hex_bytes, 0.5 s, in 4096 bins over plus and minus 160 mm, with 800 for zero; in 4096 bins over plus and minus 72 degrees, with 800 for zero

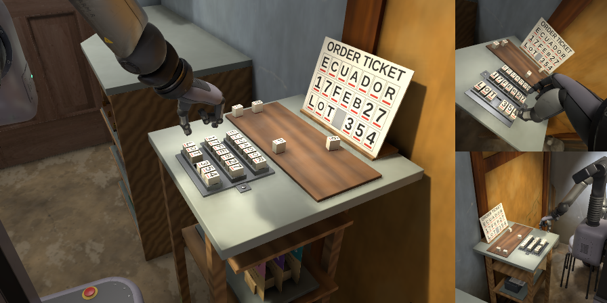R -54 329 577, -8 98 16, 89 0 45, 25, tips 13 14 105, 12 65 105, 6 36 62, -9 33 56. Base. Camera 1261, -1 55 83, 100 2 0

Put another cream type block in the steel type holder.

done
